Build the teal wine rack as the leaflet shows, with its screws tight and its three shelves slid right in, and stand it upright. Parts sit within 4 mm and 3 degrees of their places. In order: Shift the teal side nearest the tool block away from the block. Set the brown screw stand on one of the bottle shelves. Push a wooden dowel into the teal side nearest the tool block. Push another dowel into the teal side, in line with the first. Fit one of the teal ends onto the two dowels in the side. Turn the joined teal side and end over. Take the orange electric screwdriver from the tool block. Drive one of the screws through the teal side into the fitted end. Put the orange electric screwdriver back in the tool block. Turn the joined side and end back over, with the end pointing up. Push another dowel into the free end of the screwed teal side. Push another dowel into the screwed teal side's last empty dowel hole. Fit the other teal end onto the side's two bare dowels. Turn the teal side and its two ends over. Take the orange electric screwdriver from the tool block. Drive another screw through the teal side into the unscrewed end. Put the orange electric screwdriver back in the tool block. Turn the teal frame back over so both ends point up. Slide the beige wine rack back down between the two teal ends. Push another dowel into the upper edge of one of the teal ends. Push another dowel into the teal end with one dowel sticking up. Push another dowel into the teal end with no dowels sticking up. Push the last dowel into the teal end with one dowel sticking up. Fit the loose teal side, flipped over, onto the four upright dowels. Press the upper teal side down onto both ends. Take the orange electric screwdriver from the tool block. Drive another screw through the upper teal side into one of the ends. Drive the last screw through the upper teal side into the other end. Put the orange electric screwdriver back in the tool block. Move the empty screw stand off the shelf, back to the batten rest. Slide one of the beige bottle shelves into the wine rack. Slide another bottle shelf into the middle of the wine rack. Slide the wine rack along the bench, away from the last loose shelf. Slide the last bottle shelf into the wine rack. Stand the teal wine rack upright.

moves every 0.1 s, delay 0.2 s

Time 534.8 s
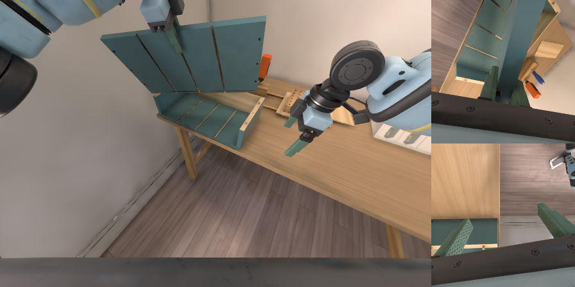C550 R556581320483598505471500404109e625544270 L478538369522588542521454586018e418523292 E500550

L505525510528508492500
L506530511529505489500
L507532511530503487500
L506533510528503486500
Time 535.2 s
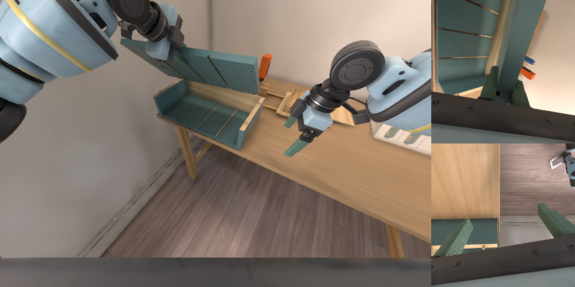C550 R556581320483598505471500404109e625544270 L480549374537563568529423557018e402541288 E500550

L506532508524503486500
L506533508522502487500
L506535508520501488500
L506536507517502490500
